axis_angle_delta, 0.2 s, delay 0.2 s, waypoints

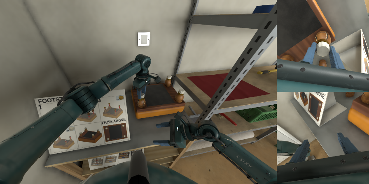R 341 -94 115, 23 79 -57, 96 -27 0, 76. L 546 -19 189, 0 0 -100, -81 59 0, 35. Base. Head 0 39. Camera 114 0 562, 78 0 -63, 0 -100 0

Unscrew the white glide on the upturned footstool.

right position: 0.0 0.0 0.0; rotation: 0.53 0.85 0.03 0.6
left position: 0.2 -0.1 0.0; rotation: 0.00 -0.01 1.00 45.7; gripper: 4.5
base: 0.0 0.0 0.0
head: 0.1 0.0
